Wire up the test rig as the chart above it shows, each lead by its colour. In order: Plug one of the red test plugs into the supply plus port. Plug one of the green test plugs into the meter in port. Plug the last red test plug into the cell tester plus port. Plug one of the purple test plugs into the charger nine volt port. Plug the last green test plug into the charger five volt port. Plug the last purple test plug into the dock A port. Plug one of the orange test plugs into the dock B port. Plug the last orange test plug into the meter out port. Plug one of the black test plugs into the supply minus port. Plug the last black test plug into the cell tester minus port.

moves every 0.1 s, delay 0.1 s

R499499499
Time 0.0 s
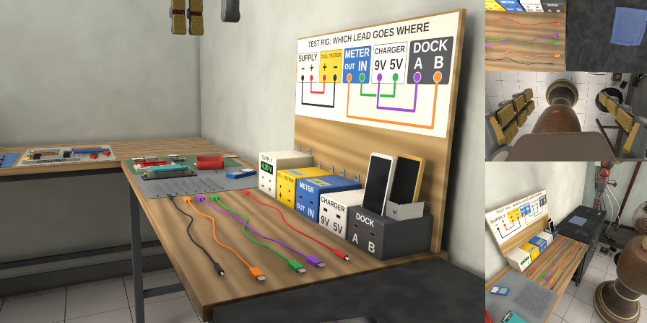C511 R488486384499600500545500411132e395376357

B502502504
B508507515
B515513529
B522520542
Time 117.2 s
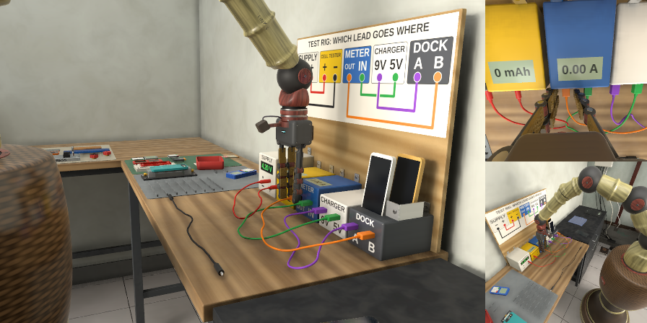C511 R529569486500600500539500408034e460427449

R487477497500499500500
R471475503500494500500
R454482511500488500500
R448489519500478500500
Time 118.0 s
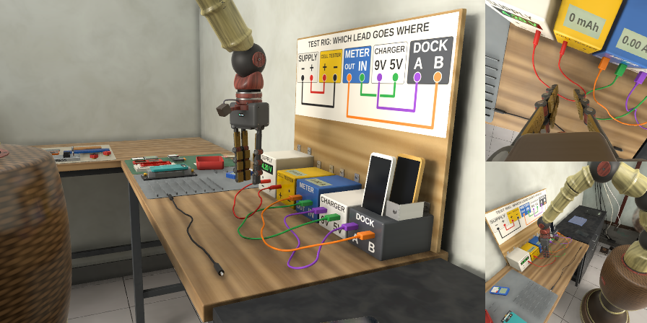C511 R500559495501600499575499434034e443412452

R450498522500464501500
R450498522500465501500
R450498522500465500500
R450499522500465500500
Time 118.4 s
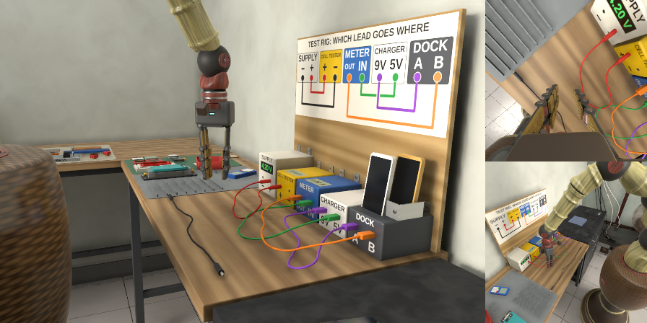C511 R479559504501600500598499482034e431408457

R451501521500466501500
R456503520501474501500
R461504516500484501500
R473503512500492501500
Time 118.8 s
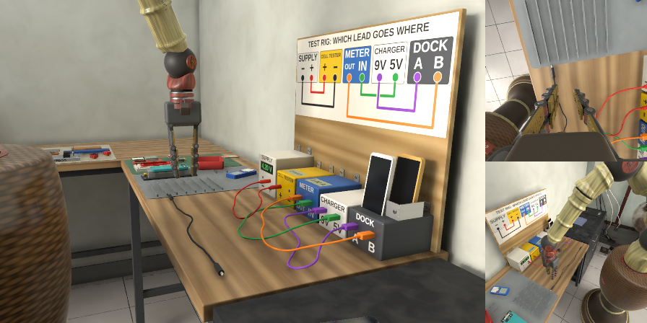C511 R458560513501600500595499530034e421406463

R484502507
R492501503
hold
R500498499
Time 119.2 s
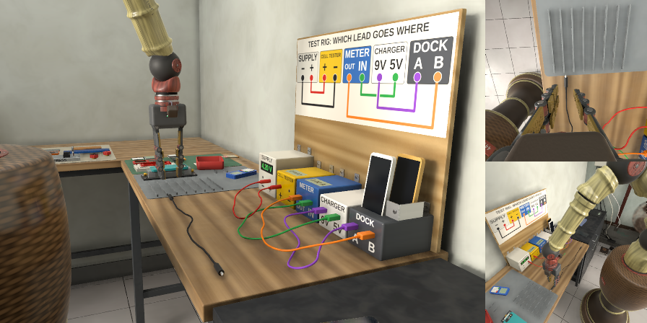C511 R449562517501600499593500537034e417406466

hold
R500498499
hold
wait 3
R502499497
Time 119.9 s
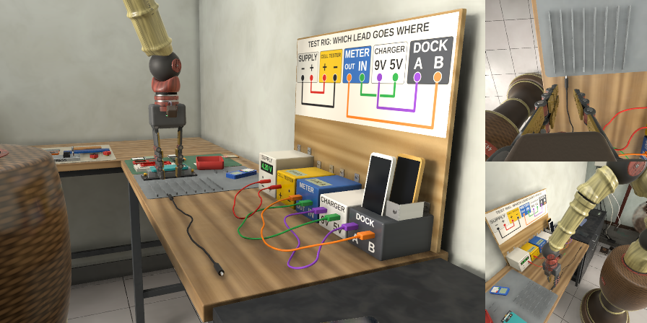C511 R449562517500600499593500537034e417406466

hold
hold
hold
R501506498
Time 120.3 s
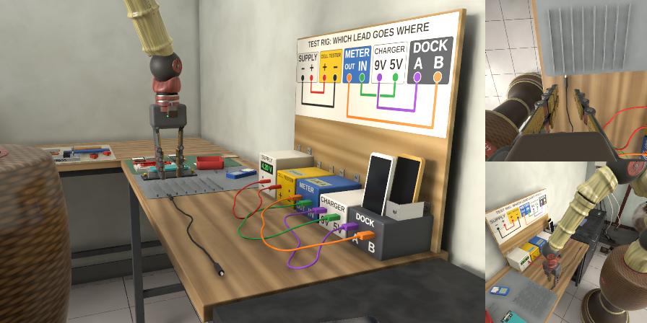C511 R449562517500600500593500537034e417406465

R502515497501501500500
R502523497501502500500
R502526498500502500500
R501525498
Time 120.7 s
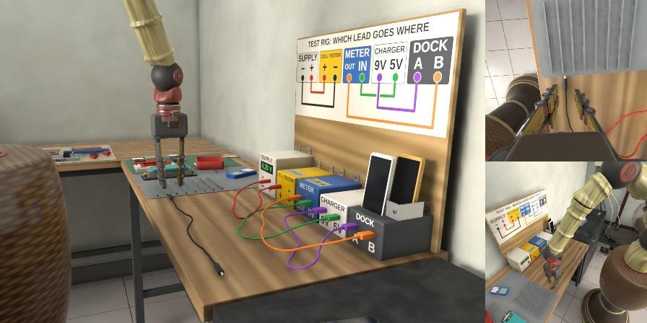C511 R450570516500600500594500535034e419410468

R500520498
R500511498
R500504499
hold
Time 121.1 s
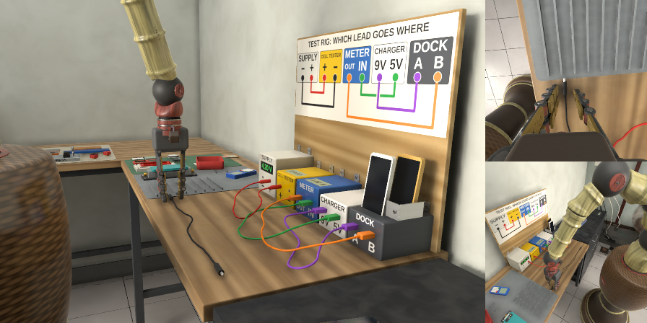C511 R450578516500600500594500535034e422416472

hold
R500499498500500500466
hold
hold
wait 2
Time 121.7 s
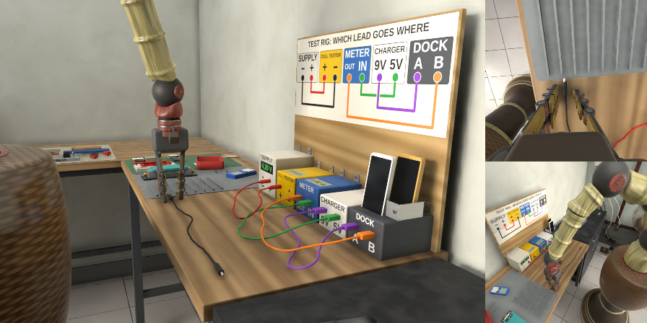C511 R450578516500600500594500534029e422417472

hold
hold
hold
hold
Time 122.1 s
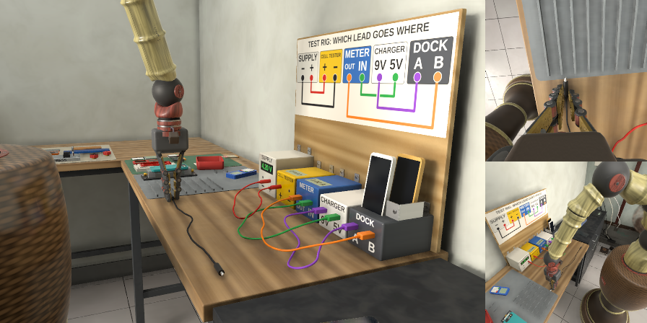C511 R450578516500600500594500535010e422417472

hold
hold
hold
R500486499
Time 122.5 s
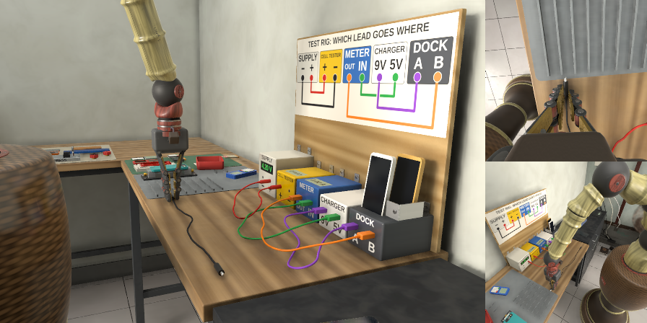C511 R450578516500600500594500535010e422417472

R502473500501502500500
R512465503501513500500
R523466506500525501500
R533476510500534501500
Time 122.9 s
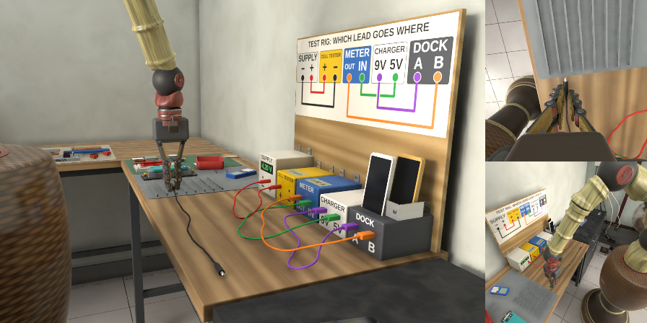C511 R452569516501600501596499527009e420411468

R540489512500538500500
R542497512500539500500
R542498512500539500500
R541498511500539500500
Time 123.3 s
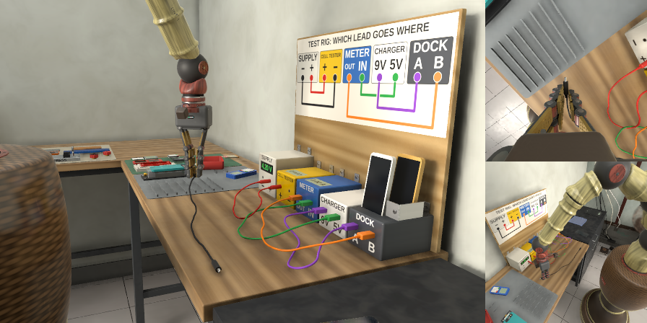C511 R468563522500600500596500473010e427413468

R541497512501539499500
R541499512501539499500
R540501513500538499500
R538506512500529499500
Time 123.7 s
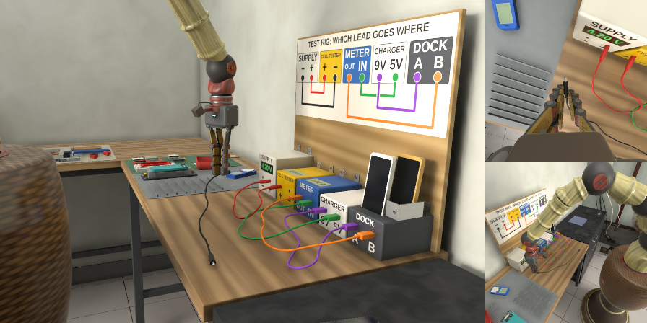C511 R486563528499600500565500424010e436420471

R535510512501517499500
R525509508501508499500
R514506505
R506502502
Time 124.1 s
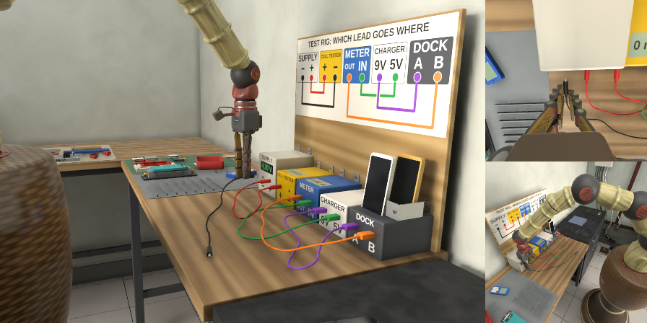C511 R501567534499600499539500408010e445431474

hold
Re505504506
R499498500
hold
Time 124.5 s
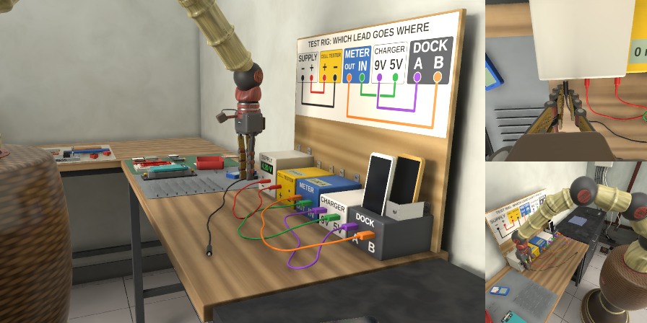C511 R503568534500600500539500408010e446432475

hold
hold
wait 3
R498498500
hold
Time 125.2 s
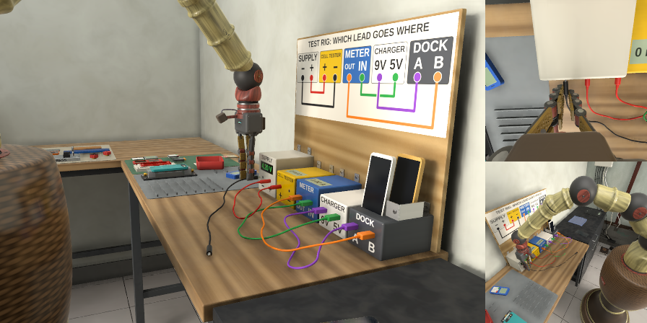C511 R503568535500600500539500408009e446432475

hold
hold
R503499500
R507498502
R507498502
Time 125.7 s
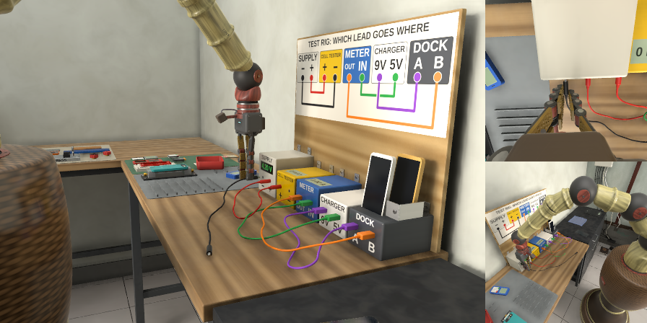C511 R503568535500600500539500408009e446432475

R504498501
R503497500501500499500
R504497501
hold
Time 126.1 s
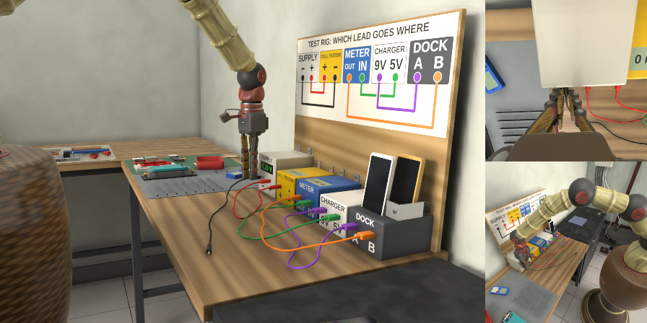C511 R505568536500600500539500408009e447434475

hold
hold
R505497501
R507497502501500498500
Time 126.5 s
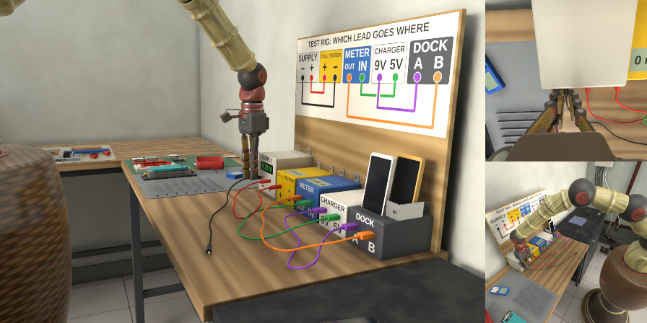C511 R505568536500600500539500408009e447434475

R509496503
R510495503501501497500
R511495504
R509495503
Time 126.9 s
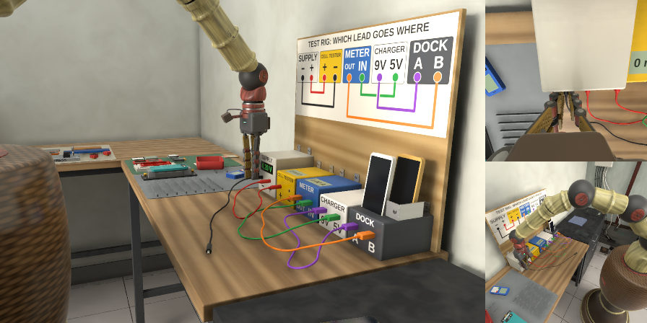C511 R507568536501600500538499408009e448435476

R504496501501500499500
R501497500
R499498499501500500500
R497499498500500501500
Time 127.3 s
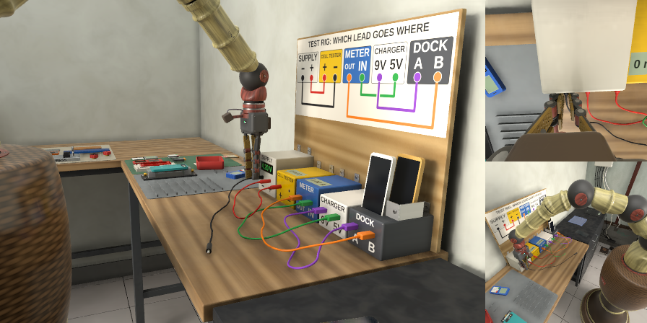C511 R507568537501600500538500408009e448435476

hold
hold
R499499498
R501499499500500500525
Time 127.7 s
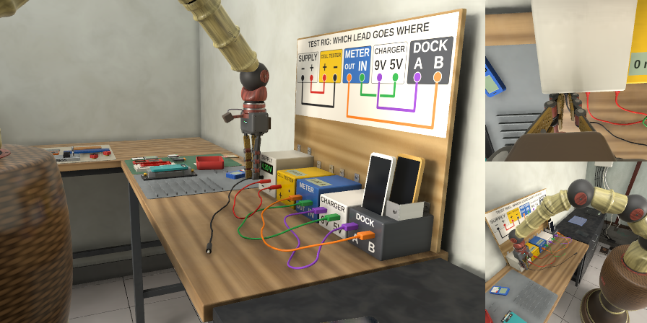C511 R507568537500600500538500408009e448435476

hold
hold
hold
hold
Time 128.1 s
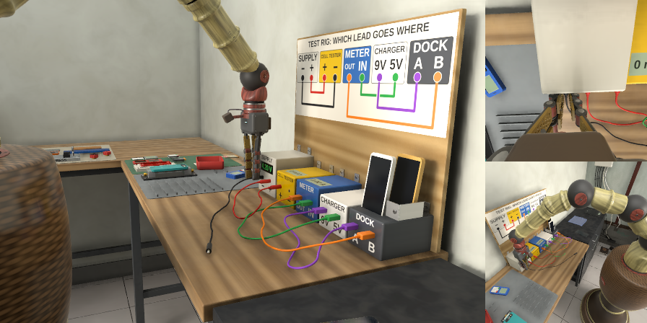C511 R507568536500600500539500408014e448435476

R500497500
hold
hold
hold
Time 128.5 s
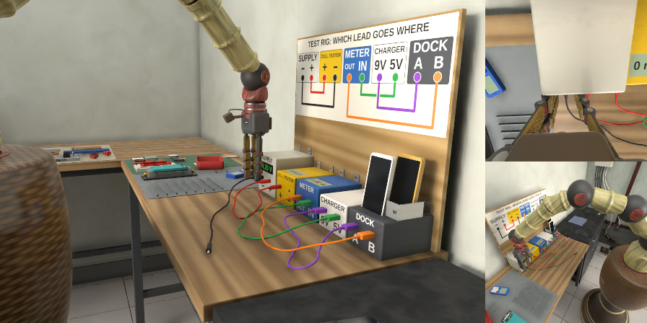C511 R507568537500600500538500408035e448435476

hold
R495488497
R490478493
R484476478500504500500
R480482461500509500500
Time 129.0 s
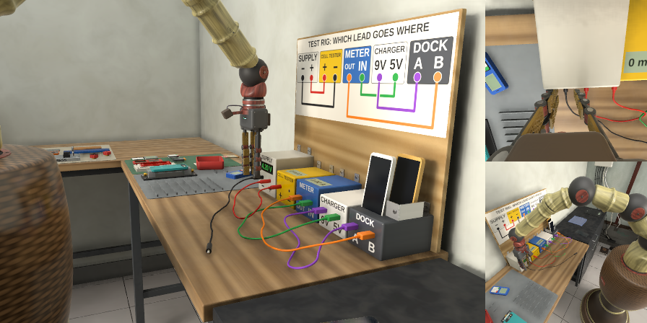C511 R506564536500600500538500408035e446431474

R483490451500519500500
R487495449500528501500
R488499449500533501500
R489499450500534501500
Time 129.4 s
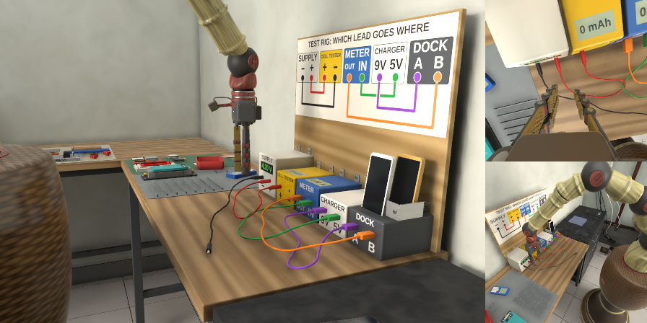C511 R499559516500600501512501401035e442418463

R488499450499535501500
R488498450499535500500
R488498450499535500500
R488498450500535501500
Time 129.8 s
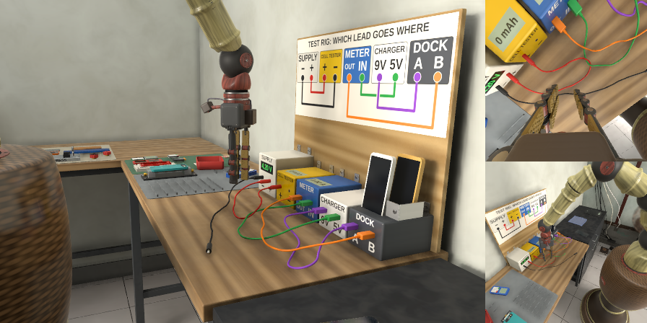C511 R495559495500600501460501408035e440410452

R488498450500535501500
R488498449499534500500
R488498450499534500500
R488499450499535500500
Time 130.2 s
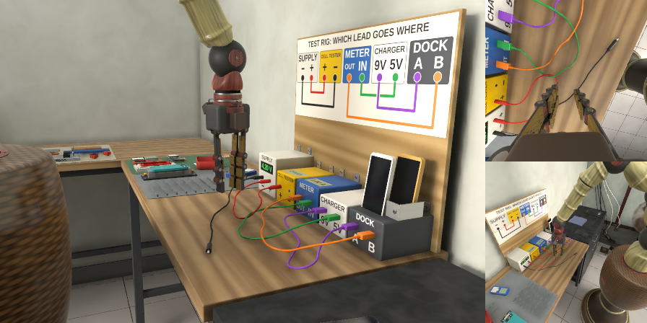C511 R490559472500600501419501441035e438404440

R488500450499534500500
R488501451499531501500
R489503455499522501500
R491504461499513500500
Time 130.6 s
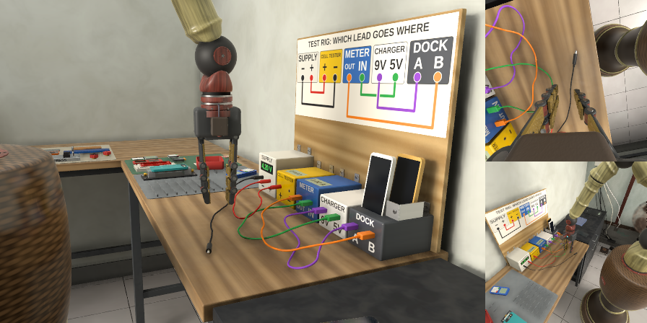C511 R485560451500600501401500488035e436400429

R493503472499506500500
R495502483
R498500492
hold
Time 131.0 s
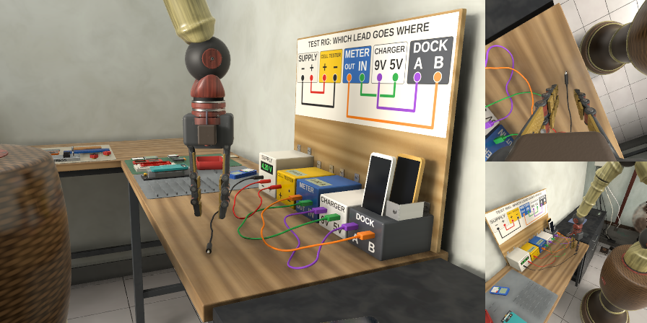C511 R483562438500600501400500501035e437400423

R499498499
hold
hold
R498507498500499499500
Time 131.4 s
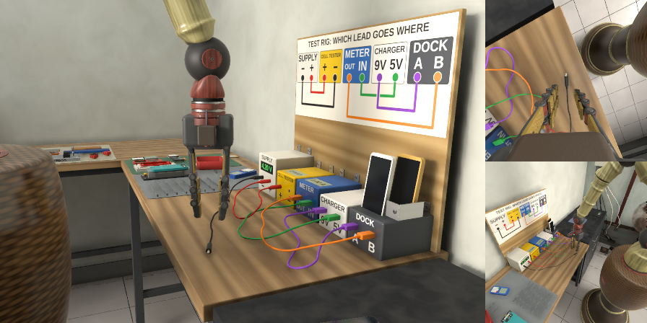C511 R483562437500600500400500500035e437400423

R498516497
R498523498500499500500
R498525498500499500500
R498524499
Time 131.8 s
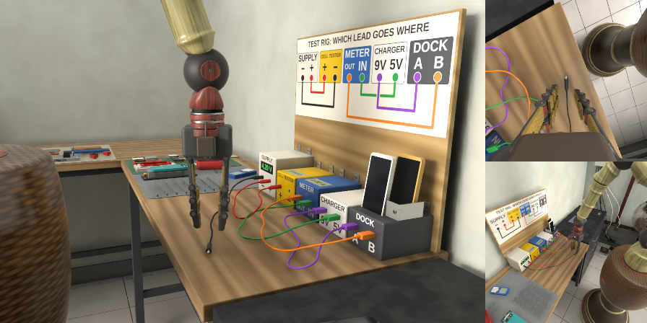C511 R483568436500600500400500499035e441404424

R498519499
R498512500
R499505500
hold
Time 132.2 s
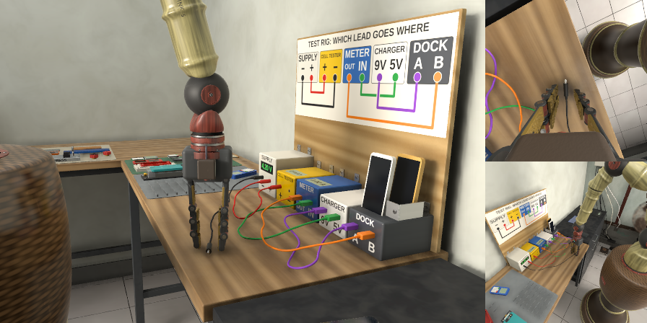C511 R482577436500600500400500498035e447410425

hold
R499498499500500500465
hold
hold
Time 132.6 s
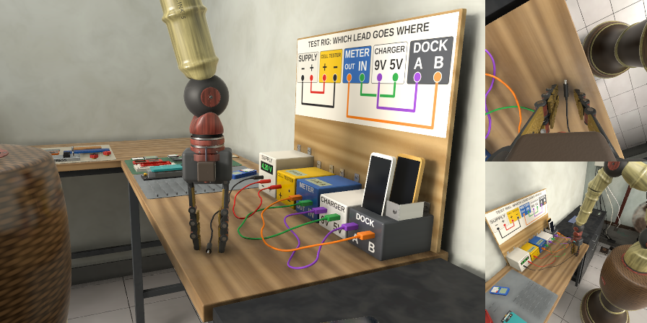C511 R483578436500600500400500498035e447410425

hold
hold
hold
hold
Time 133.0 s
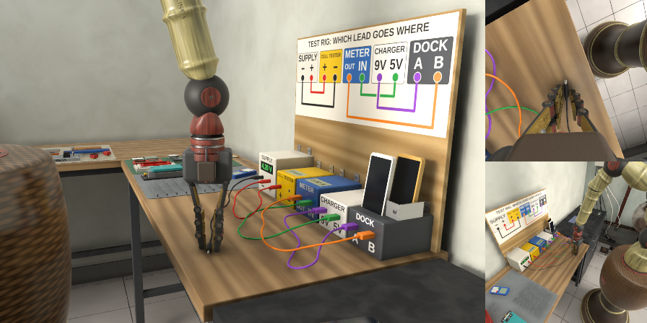C511 R483578436500600500400500498011e447411425

hold
hold
hold
hold
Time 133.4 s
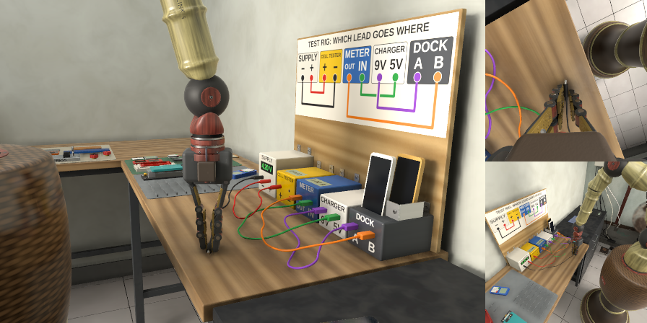C511 R483578436500600500400500498010e447410425

hold
R499487500
R499475502500498500500
R503466511500489500500
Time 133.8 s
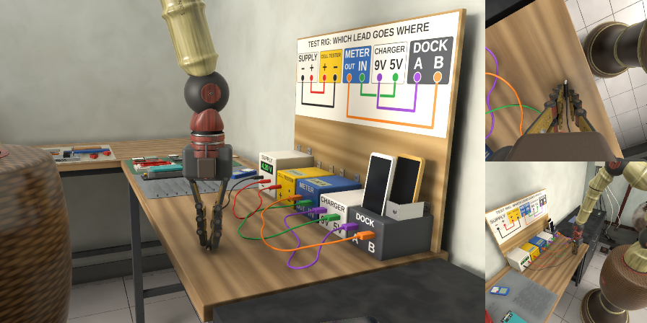C511 R483575436500600500400500498010e446409425

R508465520500480500500
R514475529500471500500
R517488535500465500500
R518496538500463500500
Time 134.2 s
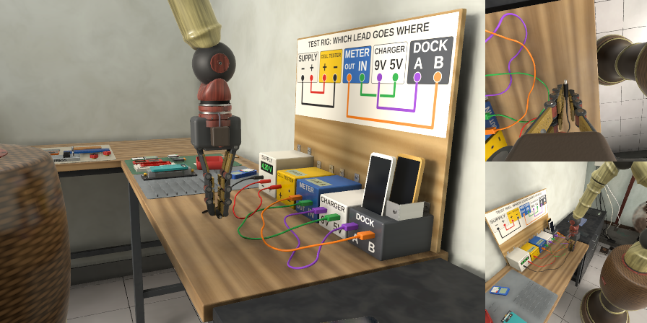C511 R487563446500600500407500464010e439402427

R518497538500462500500
R517498537500462500500
R517498536501463500500
R517498536501463500500
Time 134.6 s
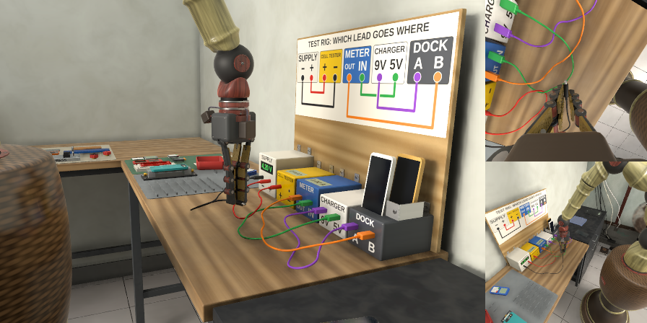C511 R495563463500600499441499419010e442406436

R518497537501463499500
R517498538501462499500
R517499538500462500500
R519500537500463500500
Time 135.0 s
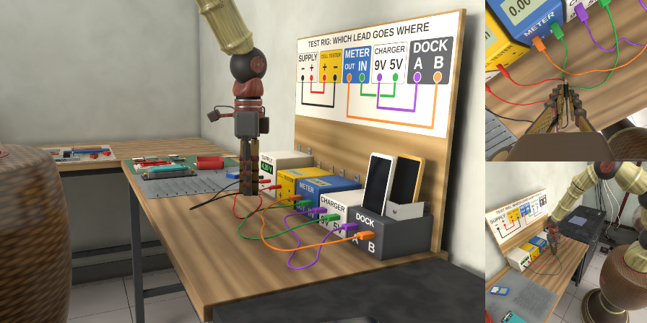C511 R503563479500600500494500400010e445411444

R521502535501466499500
R523505530501476499500
R524508524501487499500
R519508515501495500500
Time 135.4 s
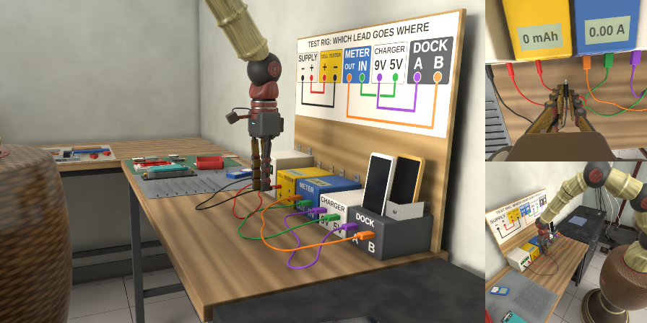C511 R513565494500600499536500407010e450419452

R512506507
R505502502500500499500
R501499500
hold
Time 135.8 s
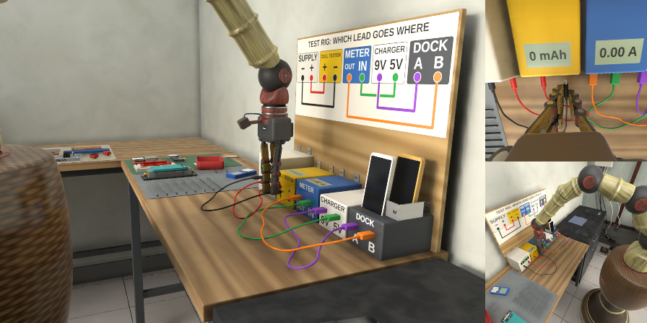C511 R518568497500600500538500408010e454425455

hold
hold
R503499501
R507499503
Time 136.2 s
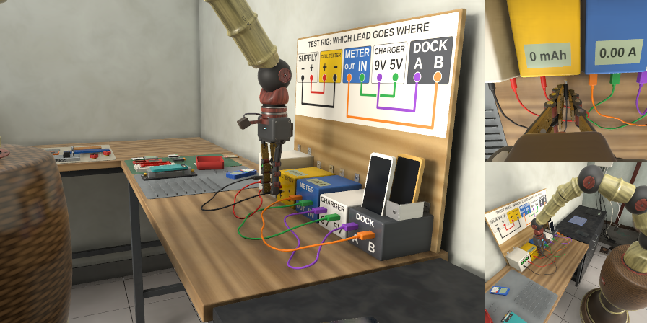C511 R518568498500600500538500408010e454425455

R507498503
R505498502
R505497502501500499500
R505497502501500498500
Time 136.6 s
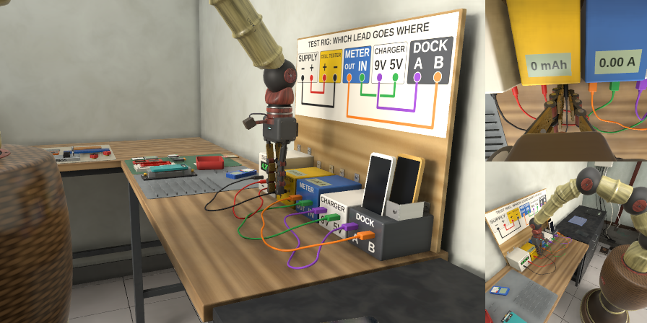C511 R521568499500600500538500408010e456427456

R506496502
R507495503
R509495503501500498500
R510494504
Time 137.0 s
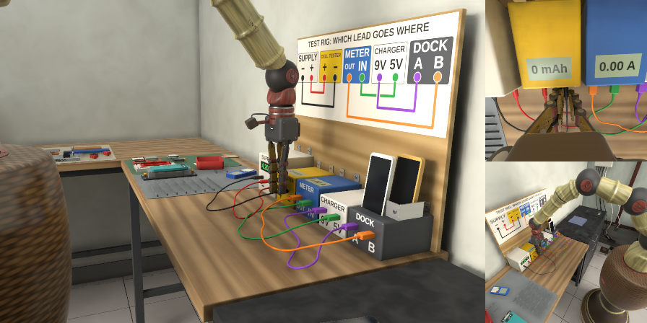C511 R523568500500600500539500408010e457429456

R509494504501500497500
hold
R504495502
R501496500501500498500
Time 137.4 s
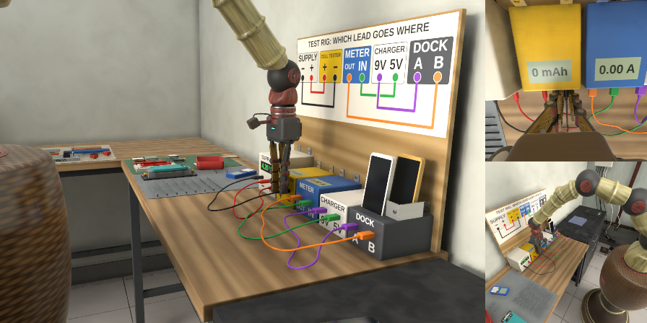C511 R524568500500600500539500408010e458430457

R499497499501500500500
R497498498
R496498498500501500500
Re503502506
